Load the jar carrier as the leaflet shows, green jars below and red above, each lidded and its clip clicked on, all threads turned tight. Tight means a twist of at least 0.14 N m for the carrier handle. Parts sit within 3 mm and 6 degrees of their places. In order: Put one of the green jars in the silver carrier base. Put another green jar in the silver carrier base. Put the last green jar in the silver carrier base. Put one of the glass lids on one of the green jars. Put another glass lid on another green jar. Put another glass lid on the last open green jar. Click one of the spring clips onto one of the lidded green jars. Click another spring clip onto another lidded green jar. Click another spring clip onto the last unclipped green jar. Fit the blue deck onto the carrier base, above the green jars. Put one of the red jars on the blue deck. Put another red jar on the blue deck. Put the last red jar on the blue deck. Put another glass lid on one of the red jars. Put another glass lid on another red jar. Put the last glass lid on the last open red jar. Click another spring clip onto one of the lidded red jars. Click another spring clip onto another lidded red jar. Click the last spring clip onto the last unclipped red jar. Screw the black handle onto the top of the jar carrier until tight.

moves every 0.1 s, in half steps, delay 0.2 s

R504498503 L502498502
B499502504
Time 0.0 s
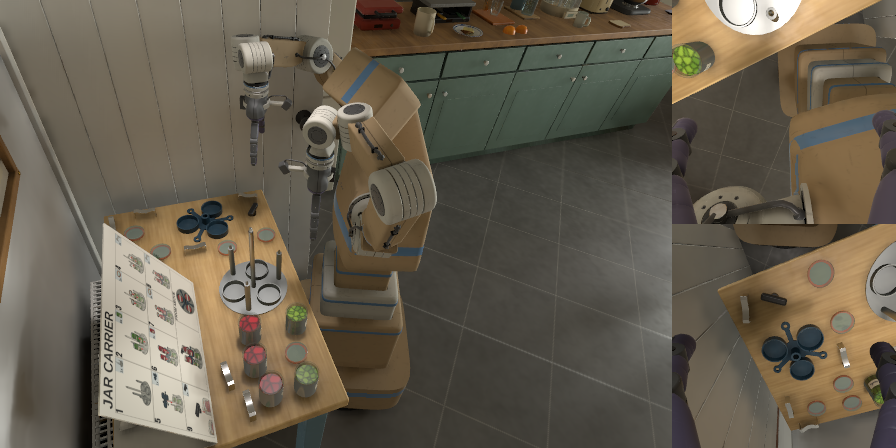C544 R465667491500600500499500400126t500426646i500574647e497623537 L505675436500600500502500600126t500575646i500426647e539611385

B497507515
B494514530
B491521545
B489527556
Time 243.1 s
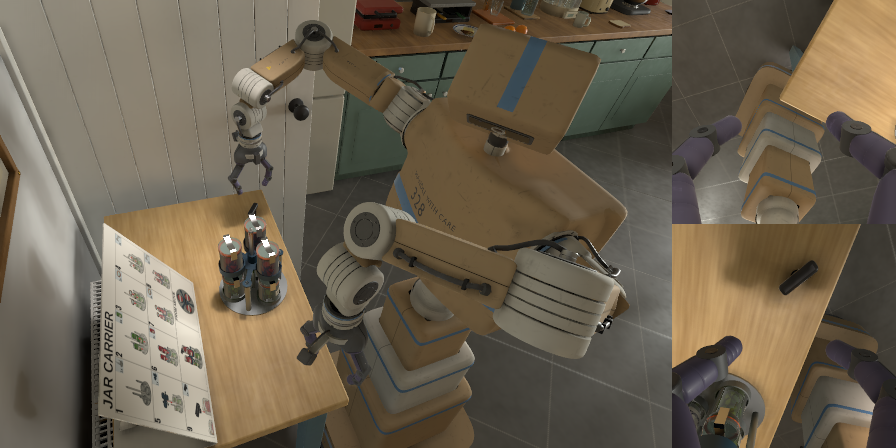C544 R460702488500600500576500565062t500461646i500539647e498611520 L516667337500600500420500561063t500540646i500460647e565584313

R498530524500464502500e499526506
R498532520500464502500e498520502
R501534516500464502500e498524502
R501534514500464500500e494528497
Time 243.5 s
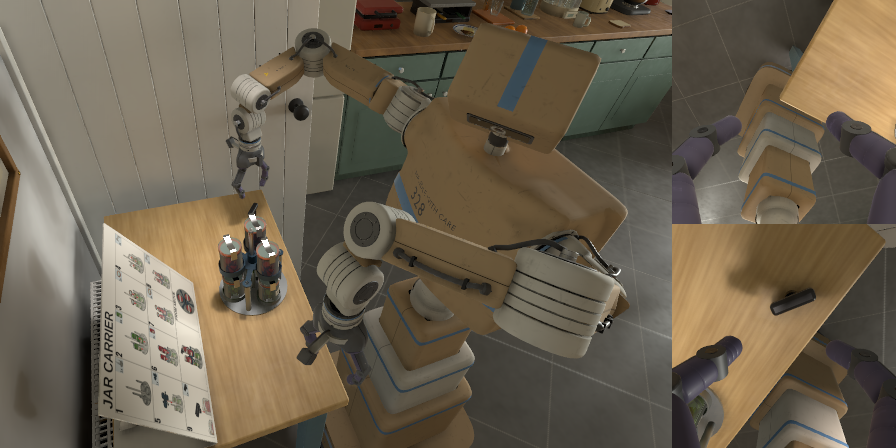C544 R459710494500600500556500583062t500461646i500539647e499616522 L516667337500600500420500561063t500540646i500460647e565584313

R502536513500464500500e494528497
R501538506500464502500e494528497
R501536504500466502500
R504520503500478502500
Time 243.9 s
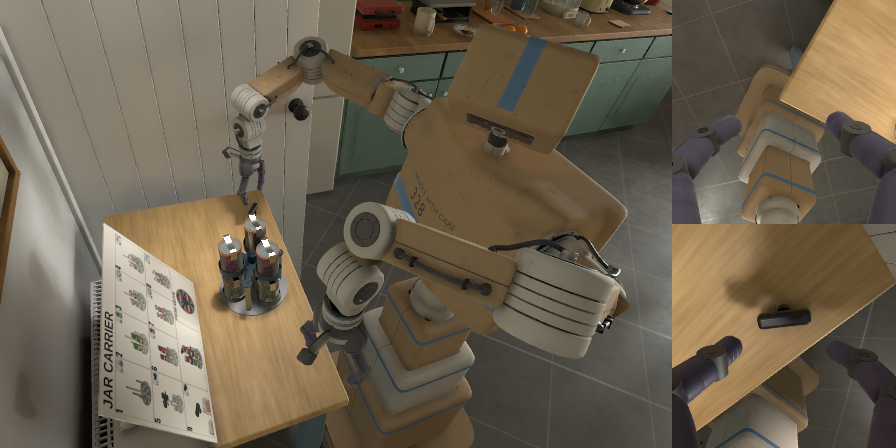C544 R458719496501600499532500595062t500461646i500539647e498622522 L516667337500600500420500561063t500540646i500460647e565584313

hold
hold
R502496498
hold
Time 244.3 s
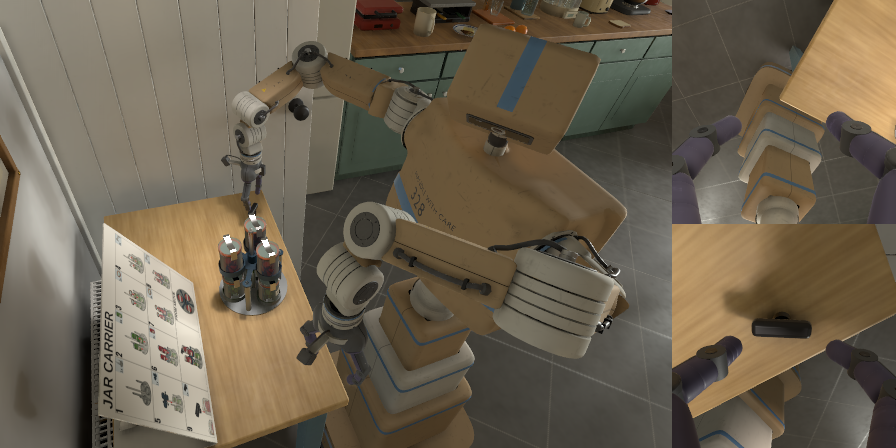C544 R459722497500600499522501598062t500461646i500539647e498624523 L516667337500600500420500561063t500540646i500460647e565584313

hold
R502496498
R503494496
hold
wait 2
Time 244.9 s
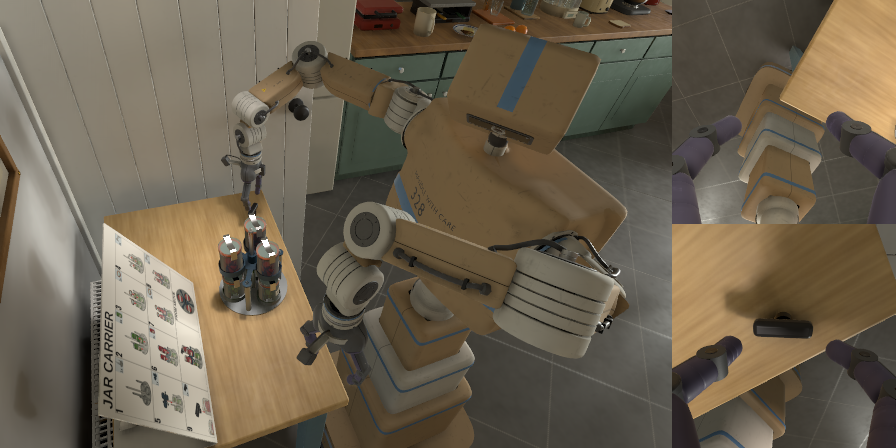C544 R458722496500600499522501597062t500461646i500539647e498624522 L516667337500600500420500561063t500540646i500460647e565584313

R502516498t500498501i500502500
R502536498502502498500
R504538499t500498500
R504526499
R504518501500500502500
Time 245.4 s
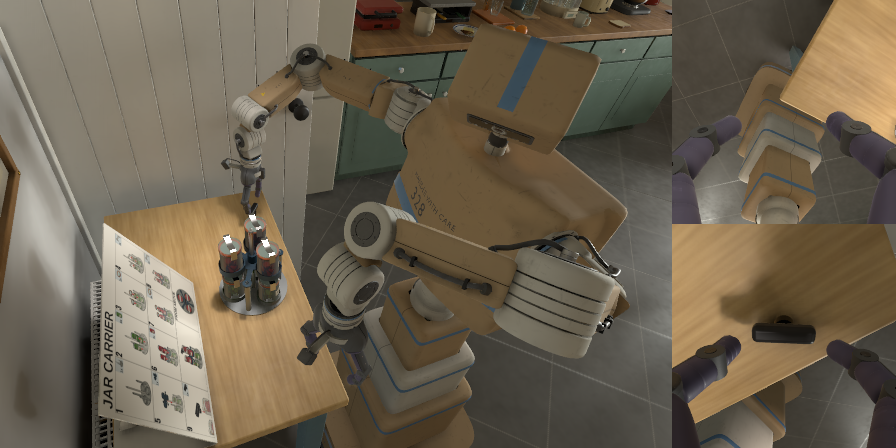C544 R458727496501600500523500597065t500459646i500541647e496627520 L516667337500600500420500561063t500540646i500460647e565584313

R502514500
hold
hold
R504496499
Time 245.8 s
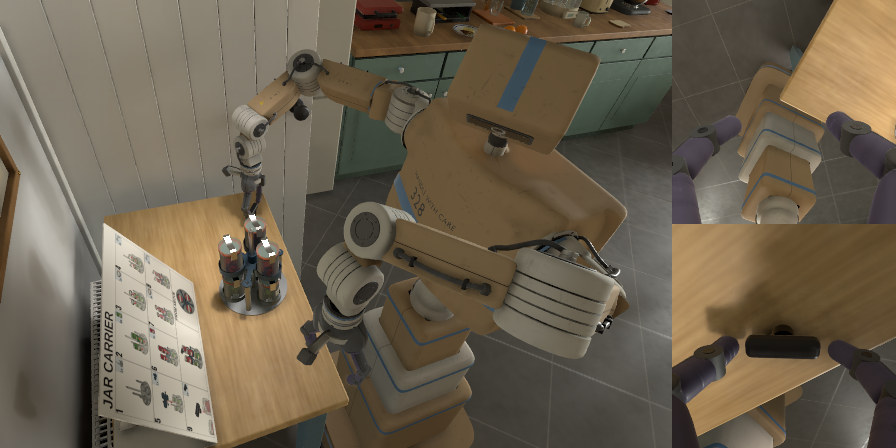C544 R458732496500600500523500597066t500458646i500541647e496628519 L516667337500600500420500561063t500540646i500460647e565584313

hold
Rt500505500i500495500
hold
Rt500505500i500495500
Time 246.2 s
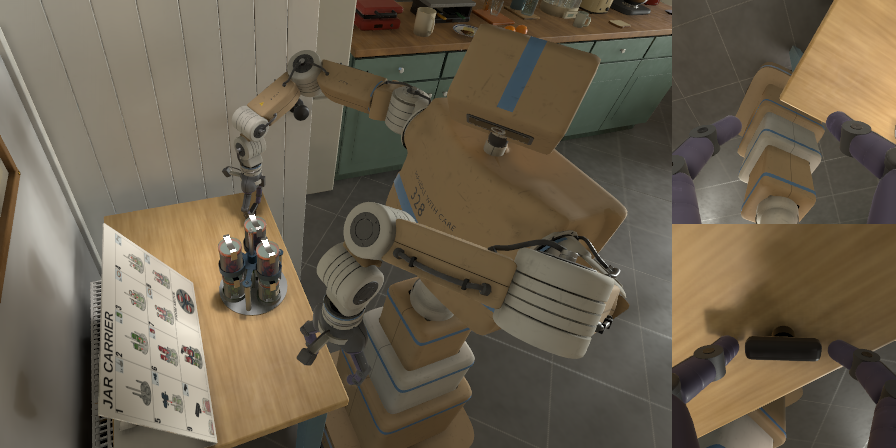C544 R459732496500600500523500597066t500458646i500541647e496628519 L516667337500600500420500561063t500540646i500460647e565584313

Rt500505500i500495500
Rt500505500i500495500
Rt500505500i500495500
Ri500493499
